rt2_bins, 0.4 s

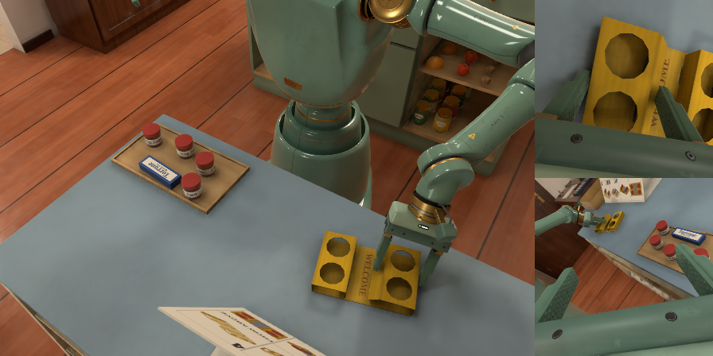R 373 -223 1094, 41 85 -34, 78 -52 -36, 110. L 512 518 812, 51 3 -86, 37 -91 18, 74. Base. Camera 993 640 1568, -50 -45 -74, -64 77 -4

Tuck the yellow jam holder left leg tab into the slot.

0 128 128 128 128 128 128 0 129 128 125 142 134 128 83 128 128 128
